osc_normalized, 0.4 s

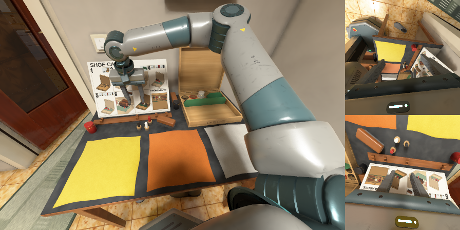R 651 -83 129, 25 -9 -97, 31 95 -1, 56. L 566 338 282, 1 -50 -87, 100 1 0, 128. Head -26 41. Camera 131 -35 459, 67 -33 -66, -43 -90 0

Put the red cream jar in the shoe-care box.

[0.033, 0.499, 0.005, 0.000, 0.000, 0.000, 0.12, 0.000, 0.000, 0.000, 0.000, 0.000, 0.000, -1.00, 0.000, 0.000]
